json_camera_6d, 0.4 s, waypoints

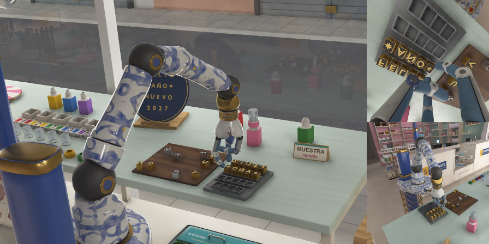R 145 123 1930, 5 92 39, -86 -16 48, 35, tips 0 28 103, 23 13 147, -20 11 147. Base. Camera 938, -9 -92 -39
{"arm": {"position": [0.145, 0.123, 1.930], "rotation": [-0.501, 0.363, -0.786, -0.864, -0.161, 0.477], "gripper": 0.035, "thumb": [0.000, 0.028, 0.103], "index": [0.023, 0.013, 0.147], "middle": [-0.020, 0.011, 0.147]}, "base": [0.000, 0.000, 0.000]}

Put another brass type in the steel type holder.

{"arm": {"position": [0.015, 0.105, 1.967], "rotation": [-0.363, 0.388, -0.847, -0.930, -0.092, 0.356], "gripper": 0.036, "thumb": [0.000, 0.028, 0.102], "index": [0.023, 0.013, 0.146], "middle": [-0.020, 0.012, 0.147]}, "base": [0.000, 0.000, 0.000]}
